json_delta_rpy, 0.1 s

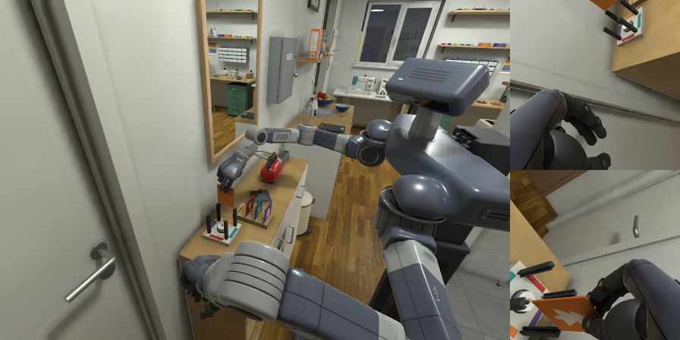R 610 -2 201, 42 1 -91, 10 99 6, 0, tips 15 40 124, 24 54 126, 6 54 125, -10 42 57, -21 41 52. L 465 471 276, 29 19 -94, -55 83 0, 16, tips 15 -31 124, 24 -62 125, 7 -62 125, -10 -40 66, -21 -39 60. Base. Camera 318 698 712, 21 -84 -49, -96 -26 3

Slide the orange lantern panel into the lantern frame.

{"right": {"position": {"x": 0.6, "y": -0.9, "z": -2.8}, "rotation": {"roll": -0.4, "pitch": -0.3, "yaw": 1.0}}, "left": {"grip": 0.17}}
